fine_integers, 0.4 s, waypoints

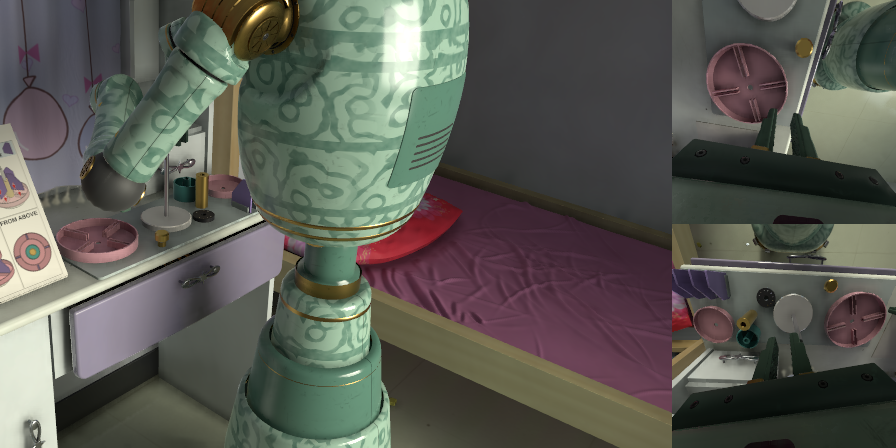R 435 -39 200, 0 0 -100, -25 97 0, 18. L 389 163 126, 0 -1 -100, -100 5 0, 20. Base. Camera -647 1036 752, 48 -77 -43, -82 -57 11
43515,-3904,19966,-3980,31160,-4,1780,38912,16287,12648,21548,-22743,151,2030,0,0,0

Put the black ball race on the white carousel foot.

42119,-5998,16473,-12566,28798,35,4380,38906,16277,12649,21550,-22745,148,2030,3,5,0
